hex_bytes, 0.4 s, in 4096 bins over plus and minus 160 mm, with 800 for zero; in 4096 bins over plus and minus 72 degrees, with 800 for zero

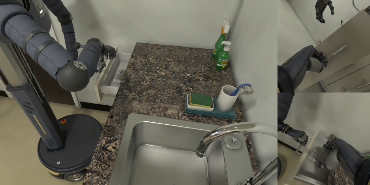R -185 602 871, 4 99 17, 21 -17 96, 45, tips 15 17 124, 21 77 125, 4 77 125, -13 77 121, -28 79 109. L -241 792 1013, 80 57 -15, -56 82 11, 0, tips 15 -44 123, 23 -50 125, 4 -47 124, -12 -49 120, -27 -57 109. Base. Camera 1589, 0 70 72, 100 0 0

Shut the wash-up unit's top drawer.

8008008008008008008618008008008008008008008008008008008008008008007F75B3B4B800800800FFF80080080080080080080080080080080E7FF80180E7FE800800800
